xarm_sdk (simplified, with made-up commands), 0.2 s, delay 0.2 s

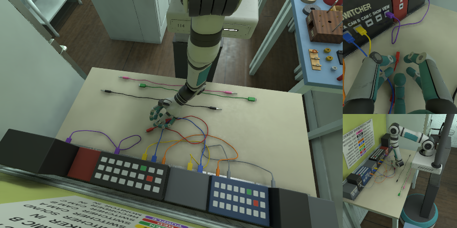R 463 -113 47, 55 -61 -57, -75 -5 -66, 33, tips 0 -28 146, 27 -9 147, 14 19 146, 12 -17 93, -23 -8 146. Base. Camera 707 60 735, -39 -15 -91, -22 97 -7
arm.set_servo_cartesian([463.0, -113.1, 47.3, -131.0, -28.8, -115.4])
arm.set_gripper_position(176)
arm.move_thumb(0.0, -28.2, 146.4)
arm.move_index(27.3, -9.2, 146.7)
arm.move_middle(14.5, 19.4, 146.3)
arm.move_ring(12.0, -16.9, 92.9)
arm.move_little(-23.2, -7.7, 146.4)
base.move(0.0, 0.0, 0.0)

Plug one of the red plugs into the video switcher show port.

arm.set_servo_cartesian([478.7, -126.1, 47.6, -137.1, -26.1, -115.7])
arm.move_thumb(0.0, -28.0, 146.8)
arm.move_index(27.4, -9.1, 145.9)
arm.move_middle(14.5, 19.2, 146.5)
arm.move_ring(11.9, -16.8, 92.9)
arm.move_little(-23.4, -7.1, 146.3)
